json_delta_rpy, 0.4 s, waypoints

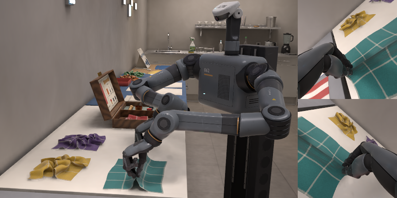R 482 -27 909, 2 2 -100, 81 -58 0, 0, tips 17 37 124, 24 51 125, 6 51 125, -13 42 57. L 629 158 909, 0 -2 -100, -80 60 -1, 0, tips 16 -37 125, 24 -51 125, 6 -49 125, -14 -43 56. Base. Camera 1170 1134 1415, -51 -83 -21, -86 52 1

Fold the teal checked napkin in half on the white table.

{"right": {"position": {"x": -0.3, "y": -2.9, "z": 49.9}, "rotation": {"roll": -0.4, "pitch": 0.2, "yaw": 1.4}, "thumb": {"thumb_x": 3.7, "thumb_y": 29.8, "thumb_z": -12.8}, "index": {"index_x": -1.2, "index_y": -17.0, "index_z": -7.7}, "middle": {"middle_x": 0.0, "middle_y": -12.9, "middle_z": -7.8}, "ring": {"ring_x": 0.0, "ring_y": 1.0, "ring_z": -1.0}}, "left": {"position": {"x": -4.4, "y": 0.7, "z": 51.0}, "rotation": {"roll": 0.3, "pitch": 0.4, "yaw": 1.1}, "thumb": {"thumb_x": 4.4, "thumb_y": -32.3, "thumb_z": -13.7}, "index": {"index_x": -0.8, "index_y": 16.2, "index_z": -6.5}, "middle": {"middle_x": 0.0, "middle_y": 13.0, "middle_z": -7.4}, "ring": {"ring_x": 0.1, "ring_y": 0.1, "ring_z": -0.1}}}
